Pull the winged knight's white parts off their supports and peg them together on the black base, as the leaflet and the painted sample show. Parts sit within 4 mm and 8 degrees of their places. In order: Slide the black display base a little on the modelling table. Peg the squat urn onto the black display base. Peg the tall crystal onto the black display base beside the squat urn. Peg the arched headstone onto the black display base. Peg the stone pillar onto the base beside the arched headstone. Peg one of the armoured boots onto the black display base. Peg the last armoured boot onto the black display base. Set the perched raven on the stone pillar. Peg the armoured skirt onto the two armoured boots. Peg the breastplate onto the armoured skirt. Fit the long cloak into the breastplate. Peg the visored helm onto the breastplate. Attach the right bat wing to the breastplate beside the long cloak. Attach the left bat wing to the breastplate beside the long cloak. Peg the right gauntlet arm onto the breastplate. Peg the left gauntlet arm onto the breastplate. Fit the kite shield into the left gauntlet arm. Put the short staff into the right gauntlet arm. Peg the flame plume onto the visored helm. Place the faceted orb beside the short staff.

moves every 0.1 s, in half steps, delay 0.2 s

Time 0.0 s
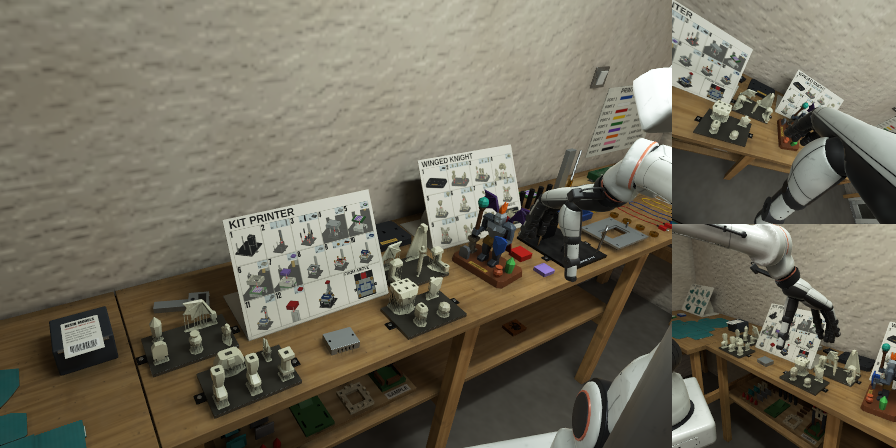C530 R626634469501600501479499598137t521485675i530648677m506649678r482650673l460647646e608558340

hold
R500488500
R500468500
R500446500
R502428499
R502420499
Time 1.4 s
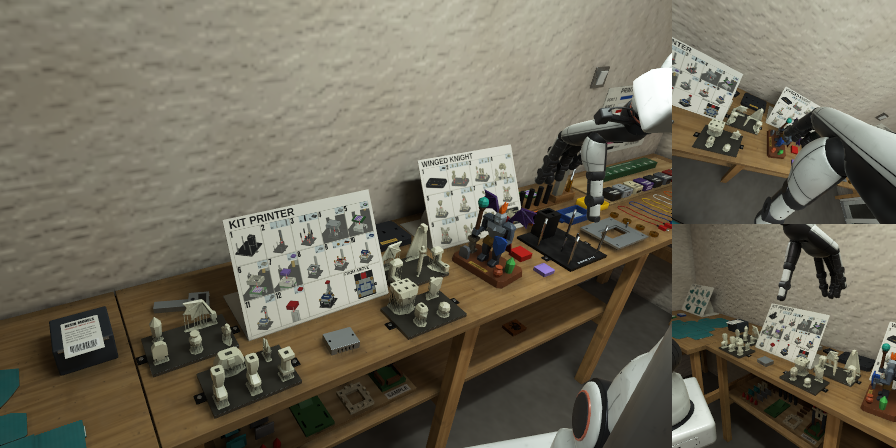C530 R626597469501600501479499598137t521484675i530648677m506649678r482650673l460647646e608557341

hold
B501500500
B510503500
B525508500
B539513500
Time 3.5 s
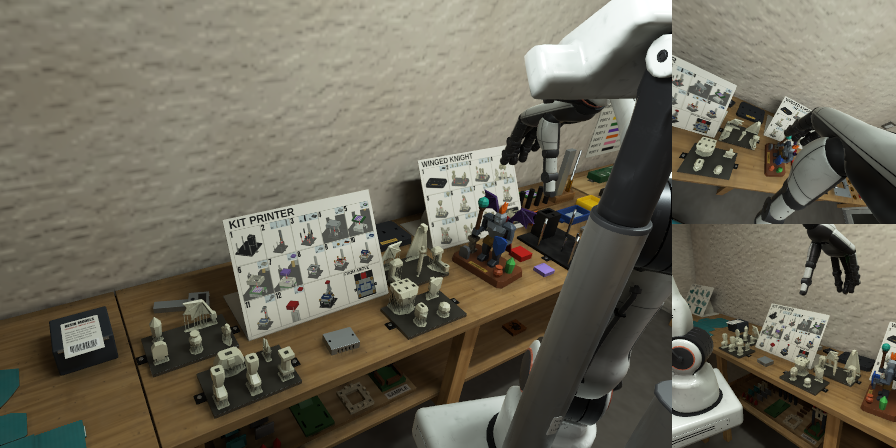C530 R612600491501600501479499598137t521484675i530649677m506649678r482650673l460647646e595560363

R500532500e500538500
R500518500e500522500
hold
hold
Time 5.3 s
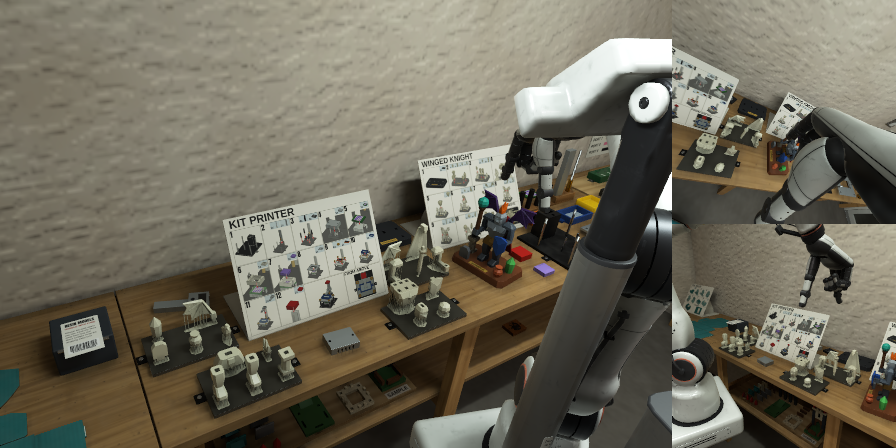C530 R612607491501600501479499598096t522485675i522642678m509562606r486557598l470556588e595567363

R468528549500496500500t500503501r500500499l500499499
R459542565500496500500
R454554575501496502500
R452558577501494502500
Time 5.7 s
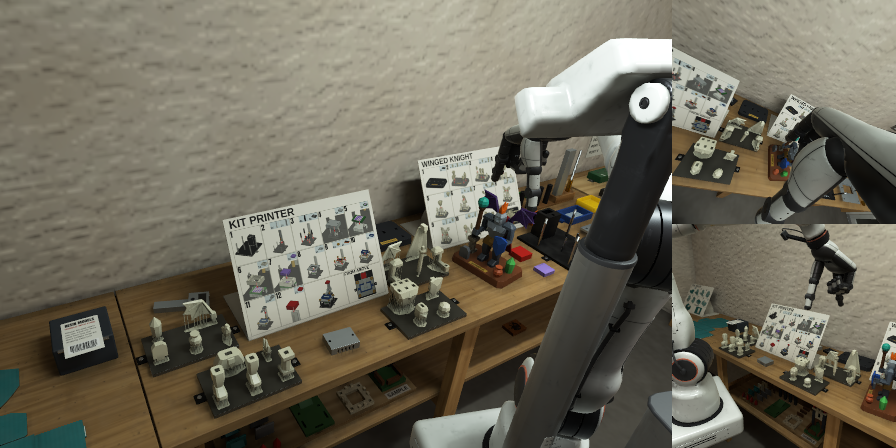C530 R605614503501600500476500597091t522488676i522638679m509562606r486557594l470555584e599565370

R452560577501494502500
R452558576503494503500
R451560578503492503500
R452558576503492503500
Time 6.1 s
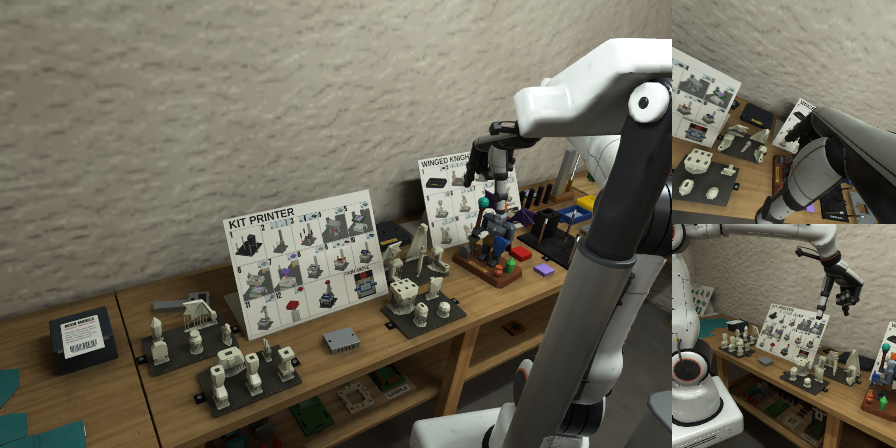C530 R594627520500600499471501596090t522488676i522638679m509562606r486557594l470555584e602564385

R452560577503492503500
R452560577503494503500
R452560576503494503500
R451558574503492503500
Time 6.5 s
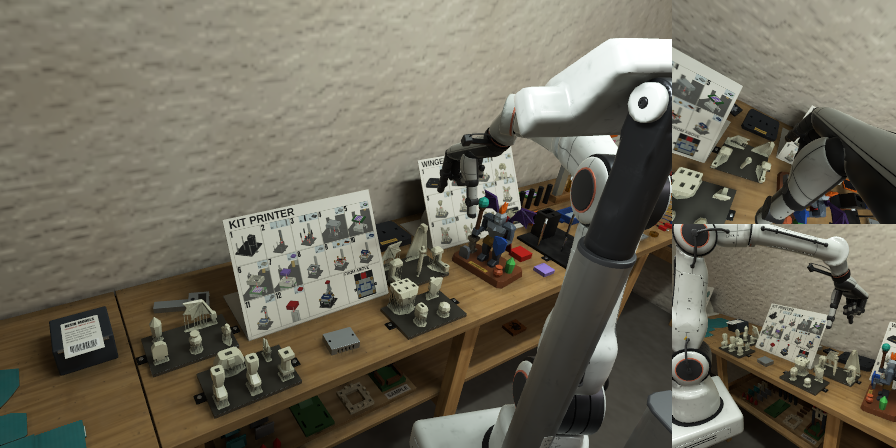C530 R584640537499600498466501594090t522488676i522638679m509562606r486557594l470555584e602566403

R454558575503492503500
R452558577503492503500
R452558577503492503500
R452558576503492503500
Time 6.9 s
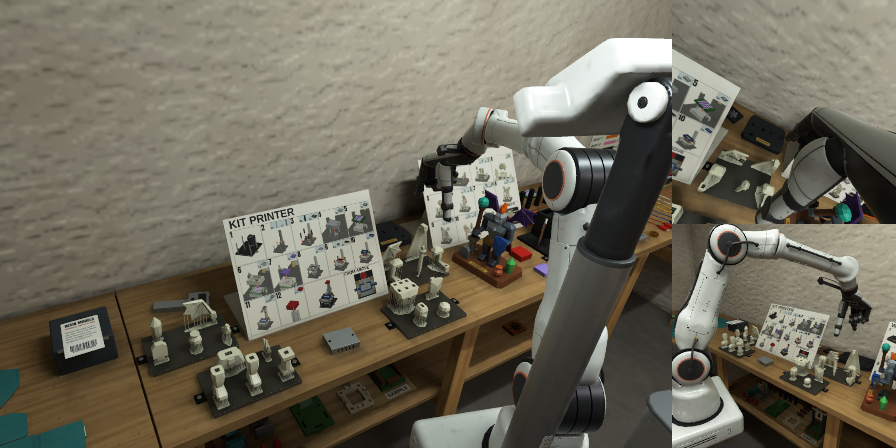C530 R573653553498600498460501592090t522488676i522638679m509562606r486557594l470555584e600572422

R454558575503494503500
R454556575503494503500
R454558575503494503500
R454562575503494501500
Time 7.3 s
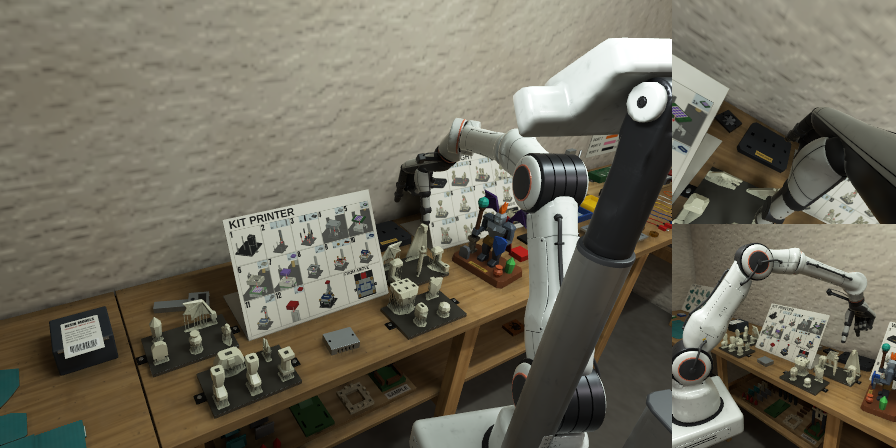C530 R564664568497600497455501589090t522488676i522638679m509562606r486557594l470555584e596583441

R456568570503494503500
R461574564505494502500
R471572552505496502500
R479568537
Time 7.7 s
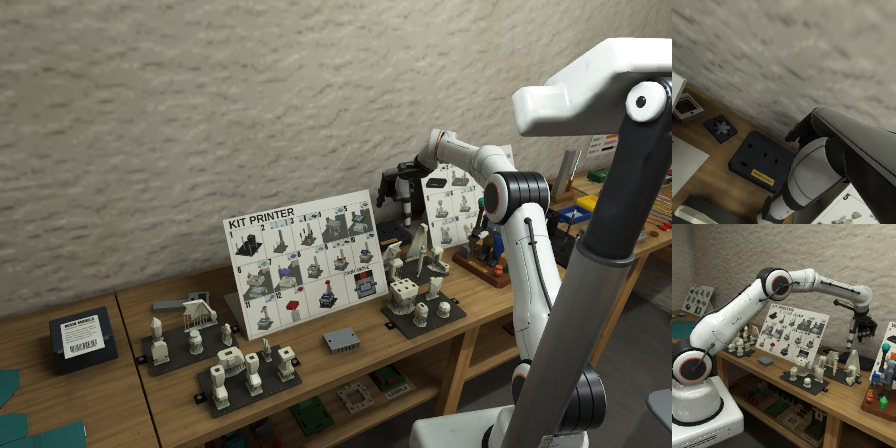C530 R553681585497600497450501587090t522488676i522638679m509562606r486557594l470555584e592601457

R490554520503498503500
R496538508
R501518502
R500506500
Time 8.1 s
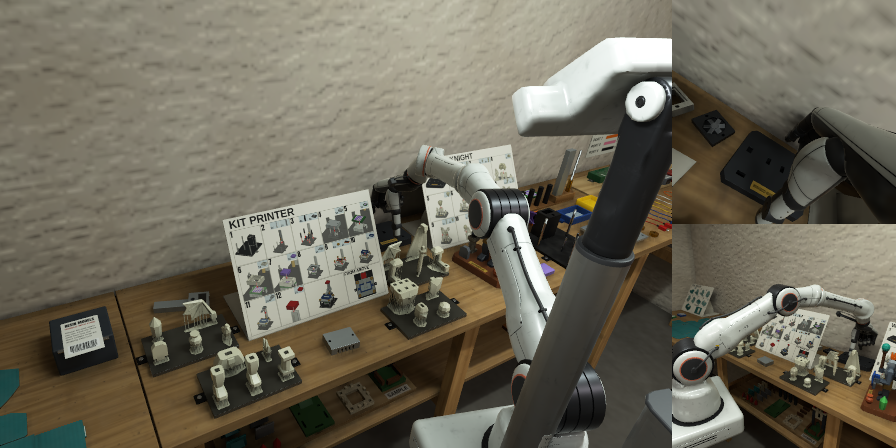C530 R551691589496600497449500586090t522488676i522638679m509562606r486557594l470555584e590611463

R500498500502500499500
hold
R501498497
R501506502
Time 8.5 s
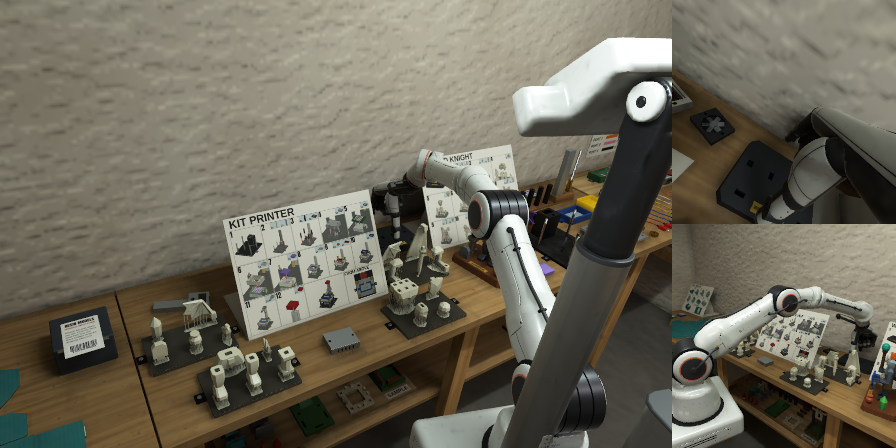C530 R551692589496600498449500586090t522488676i522638679m509562606r486557594l470555584e590611463

R498518507
R497532510
R498538507
R499536504
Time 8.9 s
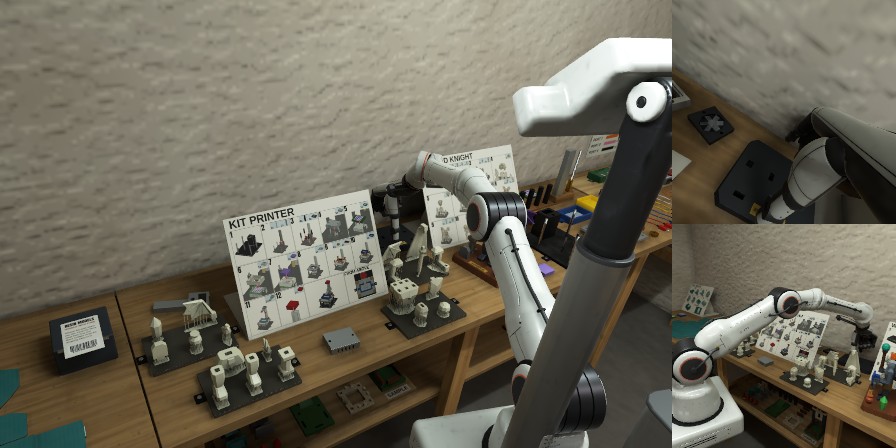C530 R550696590496600498449500586090t522488676i522638679m509562606r486557594l470555584e590614465

R500534500
R501532497t500506501i500502499
R501532497t500512501i500497499
Rt500515501i500494499
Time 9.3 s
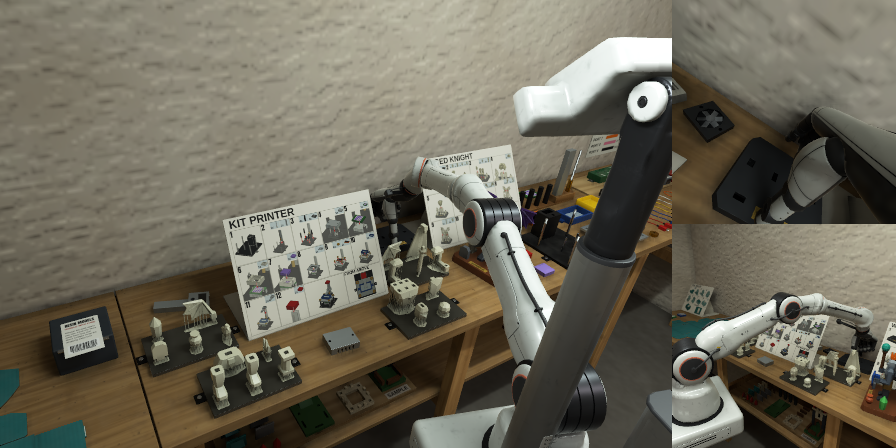C530 R550700591497600496450502586091t521487676i522636680m509562606r486557594l470555584e589618467

Rt500516501
Rt500518502i499494499
R498526501509498508500t500514502i500498500m500500499r500500499l501500499
Rt500524503i500489501m500500496r500500496l501501497
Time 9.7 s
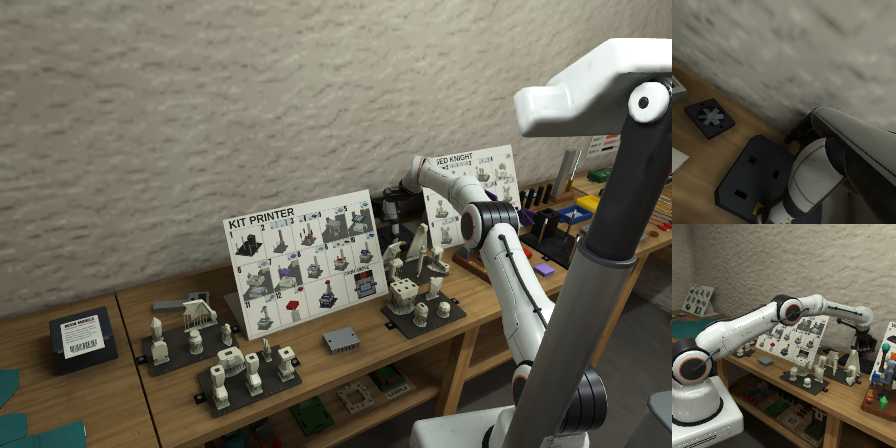C530 R551700590499600494450505587084t522490675i522629679m509562606r486557594l470555584e589620467

Rt501534502i501480500m500499495l501501496
Rt501536502i501480500m500500495r500500496l501501496
Rt501539501i501485499m500500495r500500496l501501496
Rt501533501i501492499m500500496r499500496
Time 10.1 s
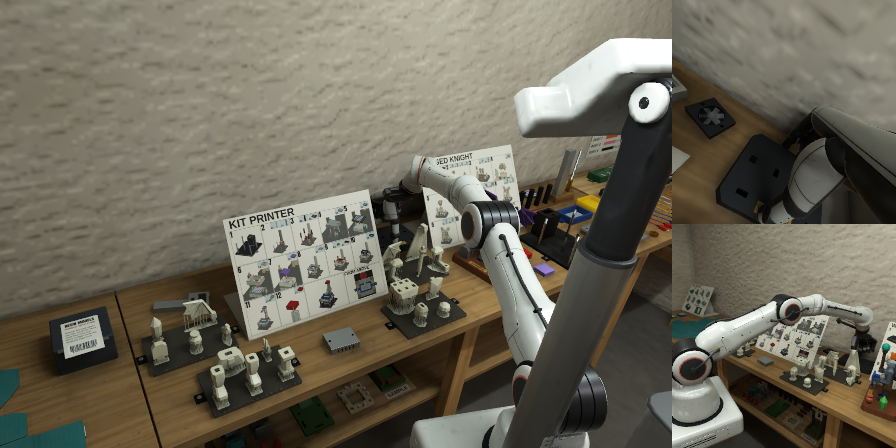C530 R551700590499600494451505587075t521492676i522616679m509561600r486557590l470556580e589619467

R496528506t501524501i500500499m500500496r499501496l500501497
Rt500516501i499505499m500500496r500501496l500501497
Rt500513501i499506500m500500496r500501496l500501497
Rt500511501i500506500m500501498r500502498l500500499
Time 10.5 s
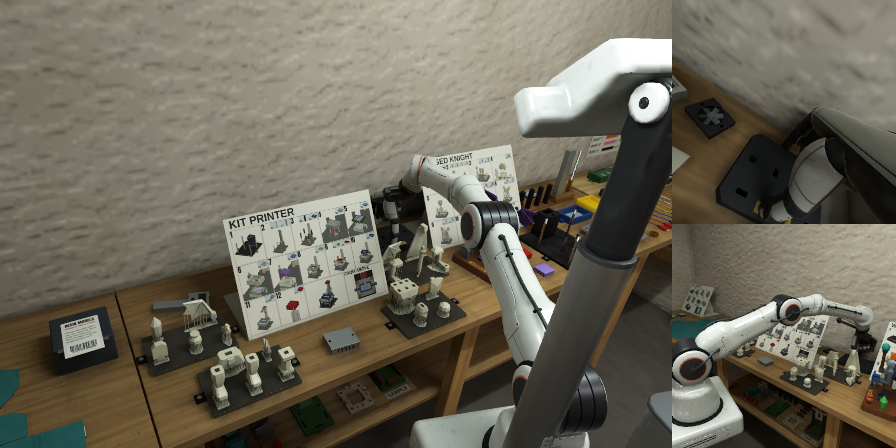C530 R551700590500600494451505587070t522498676i522617678m509562595r486557584l470558576e589620467

R495528504t500510501i500507500m500501511r500499507l501498506
R495518504t500512501m500502511
R497506503511498509500t500509501i500508500m500500509l500499505
R502492499t500504502i500511500m500499504r500500503l500500502
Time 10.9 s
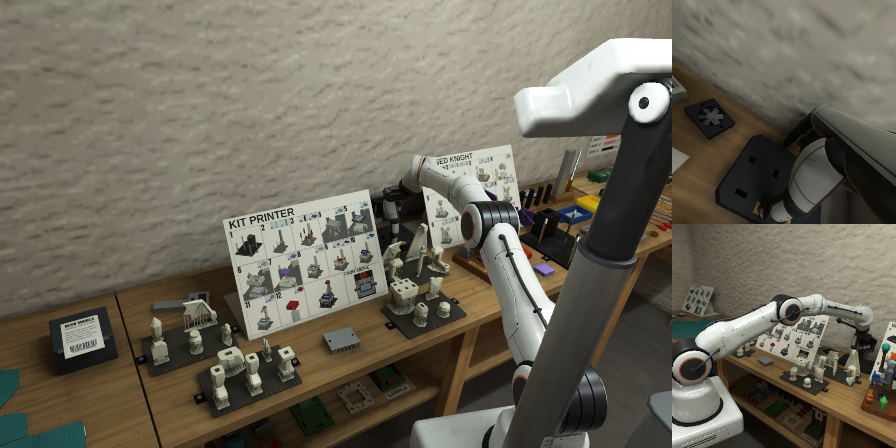C530 R551700590499600494450505587076t521497676i521626678m509562602r486557589l470556580e589619467

R507482496t500498502i500514500m500499502r500500503l500500503
R507480496i500511500
R505482496t500490499i500507499r499500502l500500502
R506490494
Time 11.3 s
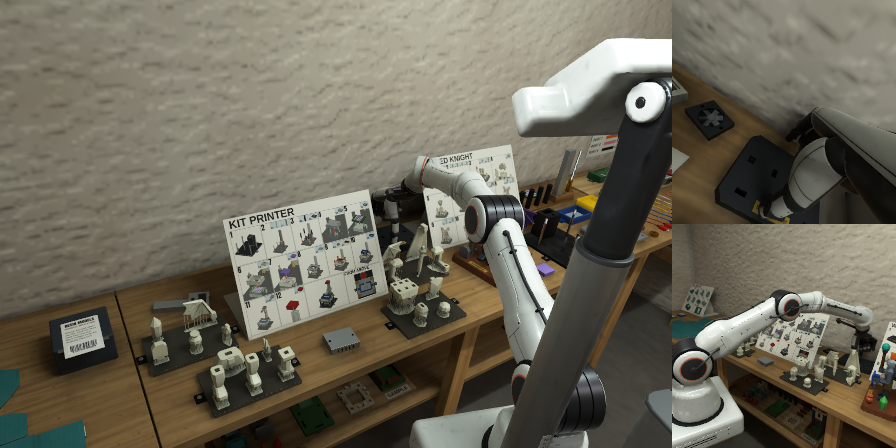C530 R551697590496600498450499587086t521495678i521642678m509562606r486557593l470556584e590614465

R509496490t500495499
R511498488
R511498488t500499500
R509500490
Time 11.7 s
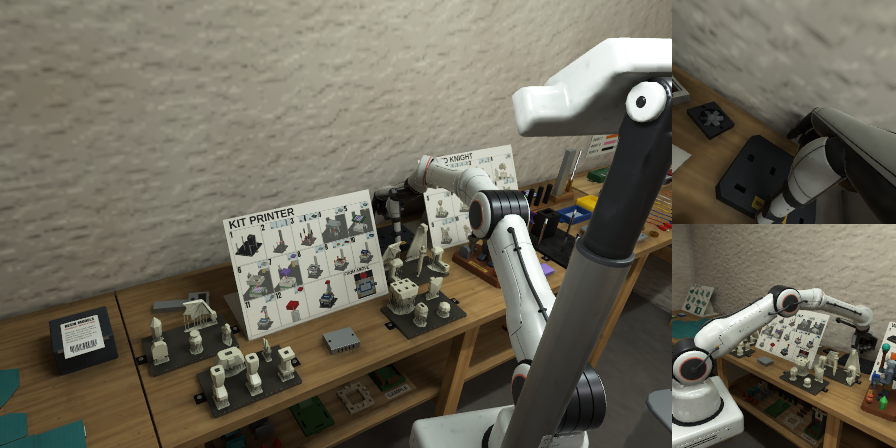C530 R553696589496600499450499587094t521488676i521645677m509562606r486557593l469556584e591610463

R508502493
hold
hold
hold
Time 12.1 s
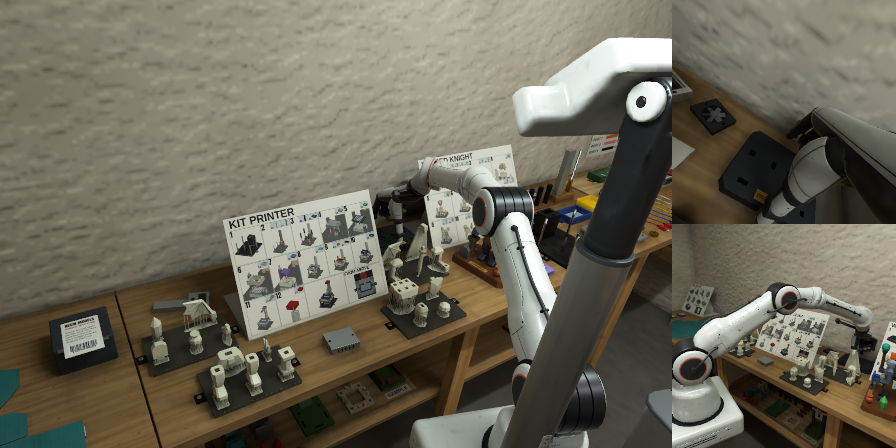C530 R554697587495600499450498587095t521487676i521645677m509562606r486557593l469556584e592608462

hold
hold
R501498497
R502496495
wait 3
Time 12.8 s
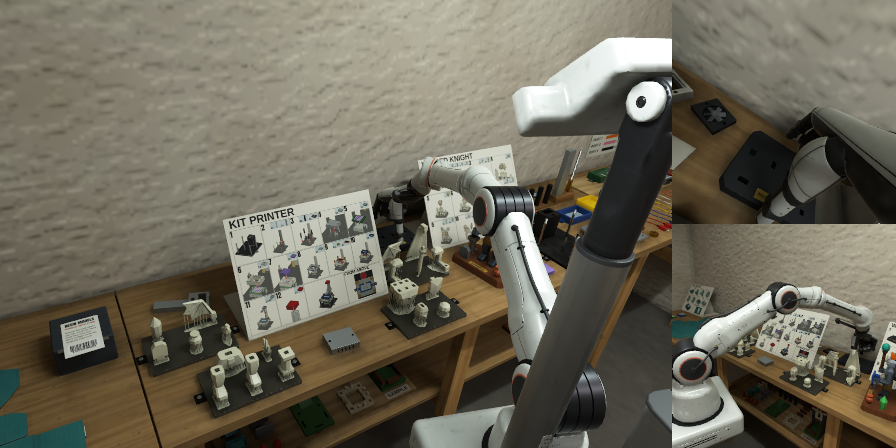C530 R555696587496600499450498587095t521487676i521645677m509562606r486557593l469556584e592608462

R502514495
R504526492
R502532493
R501526497
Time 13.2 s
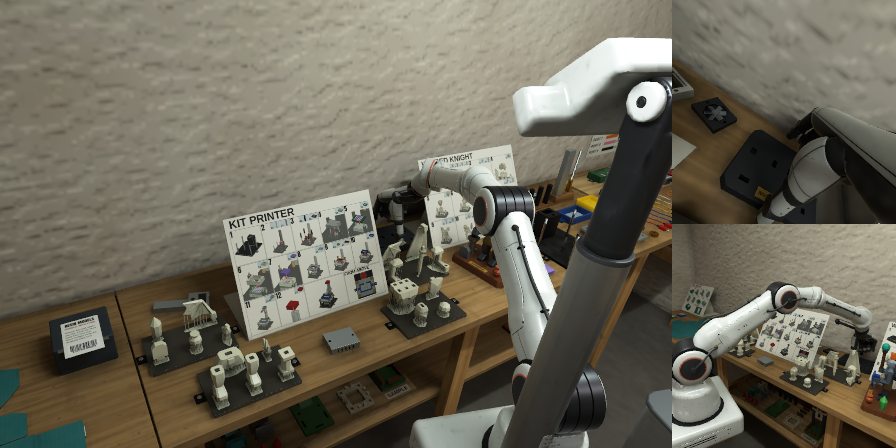C530 R555700586496600499450499587095t521487676i521645677m509562606r486557593l469556584e592608462

R501516497
hold
hold
Rt500503501i500494501
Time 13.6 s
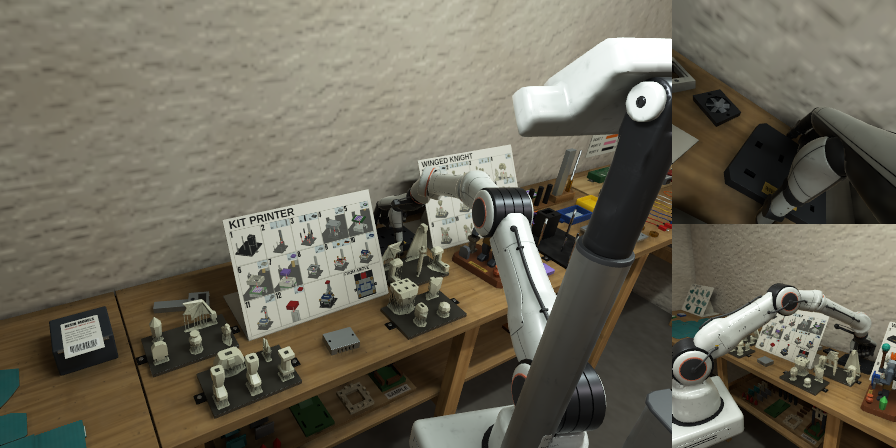C530 R555703586496600499450499587095t521487676i521645677m509562606r486557593l469556584e592609463

Rt500509501i500488501
Rt500512500i500486500
Rt500509499i500501500
Rt500505502i500491503m500500498r500501499l501500499
Rt500514504i500480503m500499495r500501496l501500496
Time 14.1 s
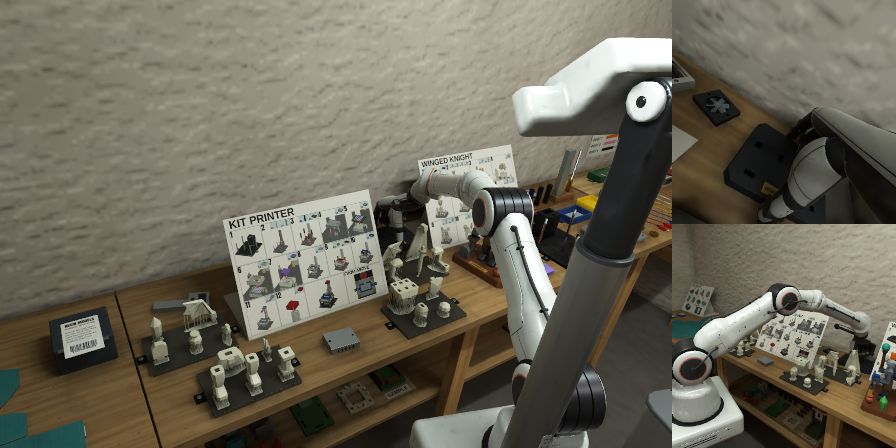C530 R555704586496600499450499587085t521494676i521638677m509562606r486557593l469556584e592609463

Rt500523504i501471502r500500496
Rt500524503i501473502m500500495r500500496l501501496
Rm500500495r500501496l501501497
Rm500500496r500501496l501501497
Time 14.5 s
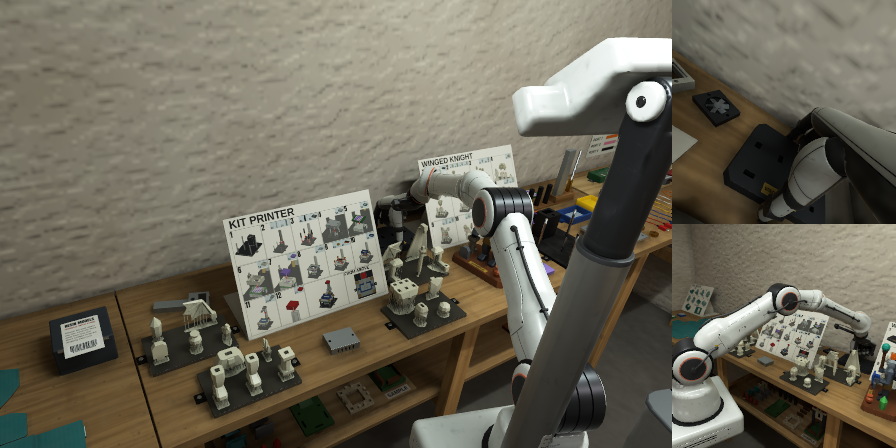C530 R555703586496600499450499587083t521494678i521636678m509561600r486557589l470556580e592609463

Rt501524503m500500496r500501496l500501497
Rm500500496r500501496l500501497
R498498494500498500500m500500496r500501496l500501497
R497496491500494500500m500501496r500501496l500501497
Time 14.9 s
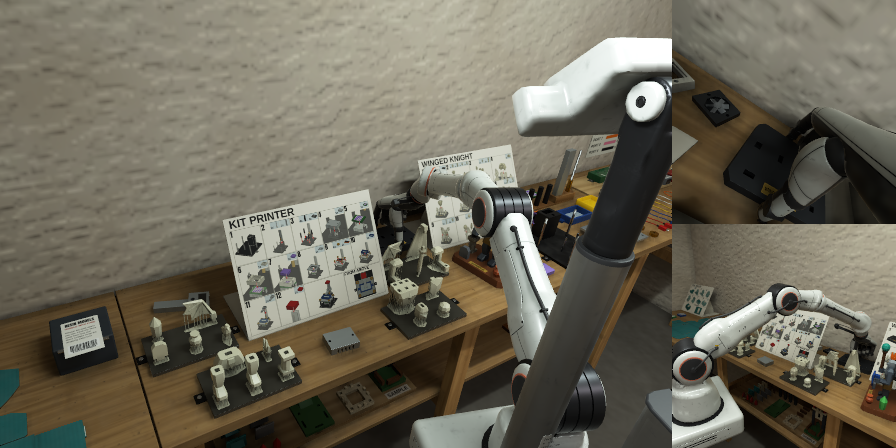C530 R555703586496600499450499587083t521494678i521636678m509561594r486558584l470558576e592609463

R490496484500490500500
R487496479500488500500m500502498r499502498l500501498
R482496477501488502500
R482496477499486503500
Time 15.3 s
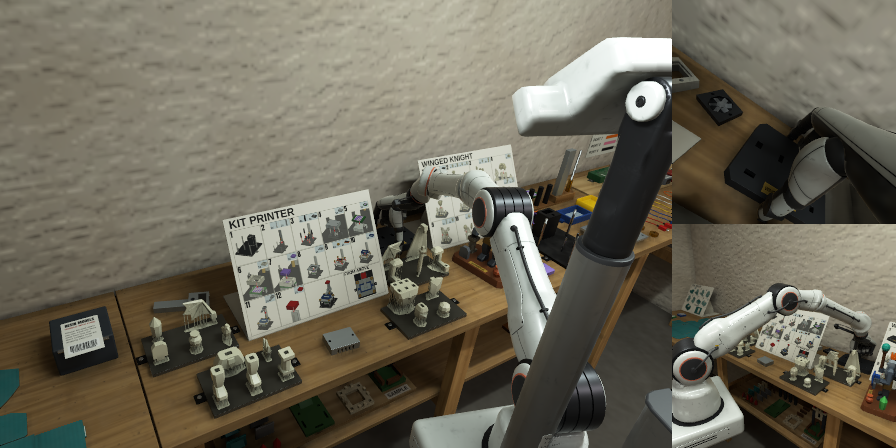C530 R554703585497600499445499584084t521495678i519637678m509563590r486559580l469559573e592608462

R483496481498488501500
R487496486501492502500
R490496489
hold
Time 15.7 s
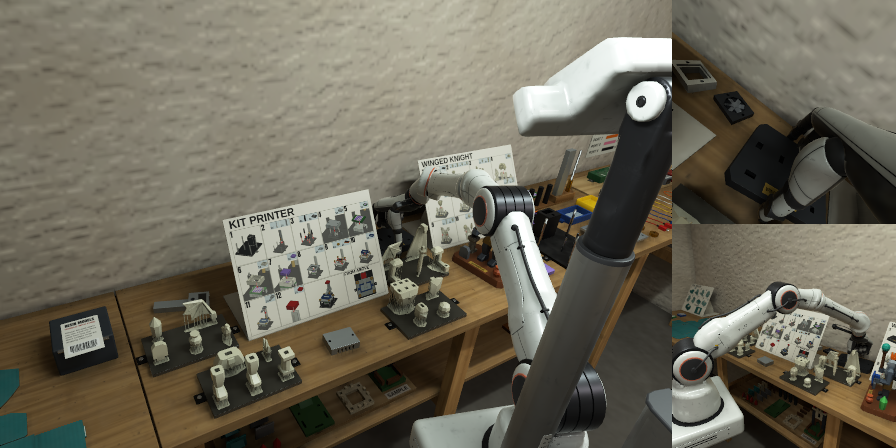C530 R552703582496600499440499580084t519495678i519637678m509564590r485560580l469560572e591607461

hold
hold
R501496496t502518502i502480502
R503496497t500506501i500493501
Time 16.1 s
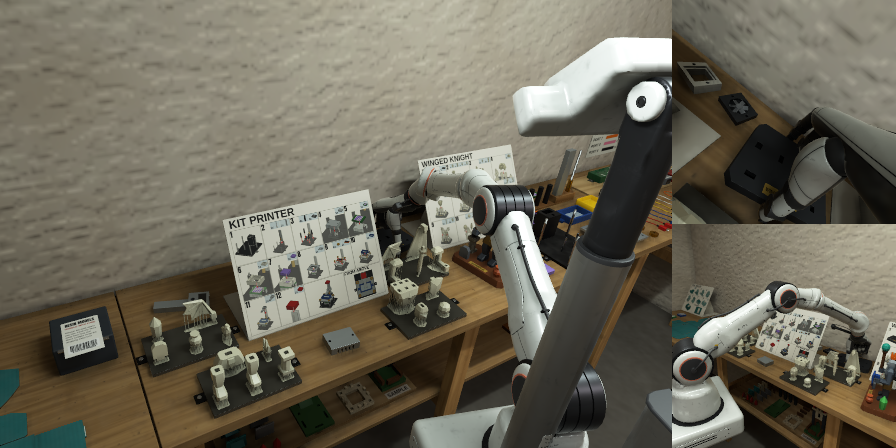C530 R551703581496600498439499579084t520495678i520636678m509564590r485560580l469560572e591607461

Rt499499500i499500500
Rt499499500i499501500
R502496499500500500500t500499500i500501500
R502498499t500498500i500502501
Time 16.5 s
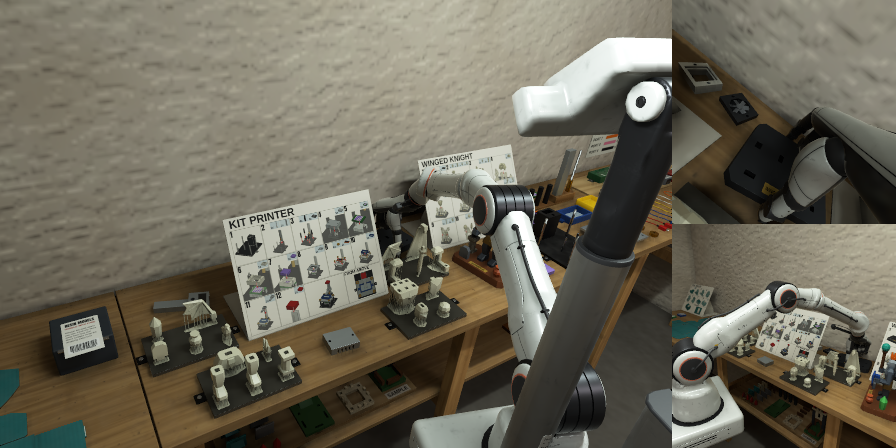C530 R551703581496600498439499579088t520492677i520639678m509564590r485560580l469560572e591607461

Rt500497499i500503500
hold
Rt501499500i501503499m500499507r500500504l501498505
Rt501499500i501503499m500498510r500498505l500498504
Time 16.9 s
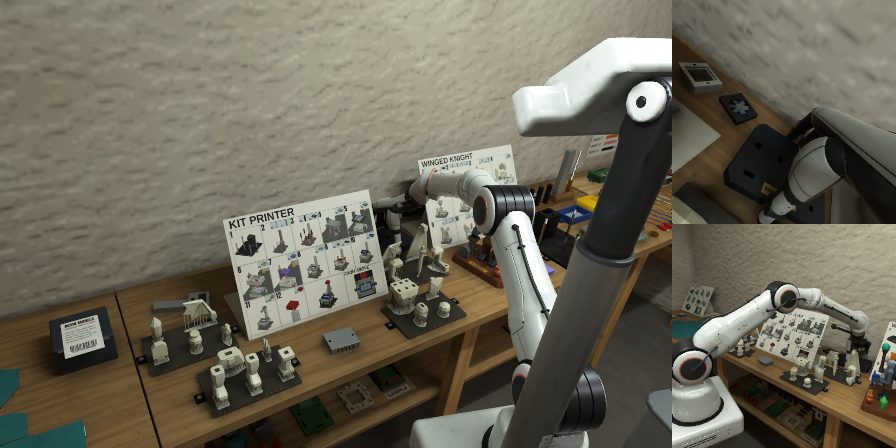C530 R551703581496600498439499579092t520490677i520642678m509564590r485560580l469560572e591607461

R501494497t501498499m500498511r500500507l500498506
R501474497m500500508r500499506l500499503
R501450497t500502500i500494501m500501506r500498509l502498508
R502430499t500508501i500488501
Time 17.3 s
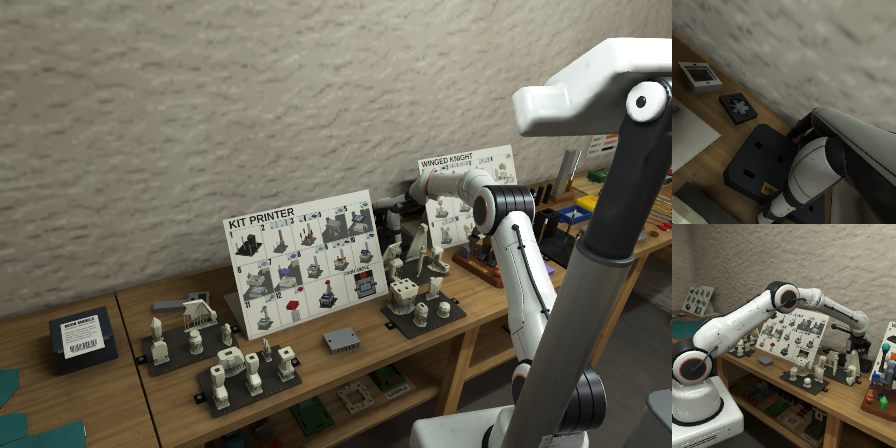C530 R551701581496600498439499579093t521489676i521645677m509561602r486559587l469557579e592607461

R500418500497498499500t500513501i500486501l501499504
R500404500495498498500t500512500i500489500
R499392498494498496500t500510500i500489500
R499386492494498496500t500510500i500489500
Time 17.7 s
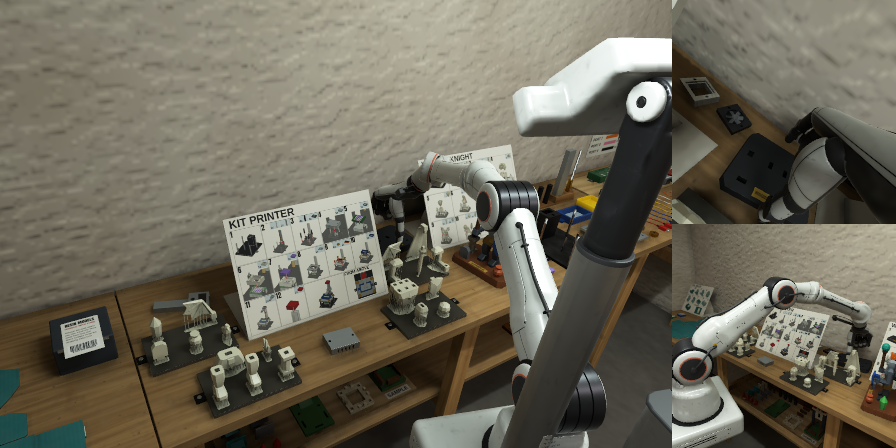C530 R551685581497600497438500579073t521501677i521629678m509562606r486557594l470555585e592603459

R501390485494498496500t500511500i500489500
R500394468494498494500t500510500i500489500
R499402448492496494500t500509500i500489500
R497418423492496494500t500509500i500488500
